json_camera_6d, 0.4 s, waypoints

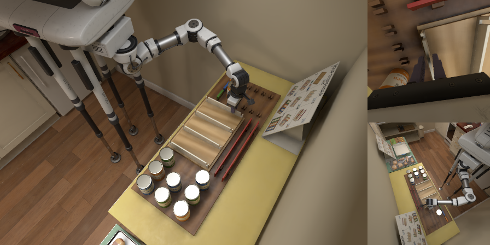R 266 -72 1243, 6 55 83, -58 70 -42, 18. Base. Camera 1093, -6 -55 -83
{"arm": {"position": [0.266, -0.072, 1.243], "rotation": [0.815, 0.455, -0.360, -0.577, 0.699, -0.423], "gripper": 0.018}, "base": [0.000, 0.000, 0.000]}

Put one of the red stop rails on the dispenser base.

{"arm": {"position": [0.262, -0.072, 1.204], "rotation": [0.693, 0.576, -0.434, -0.719, 0.602, -0.348], "gripper": 0.022}, "base": [0.000, 0.000, 0.000]}
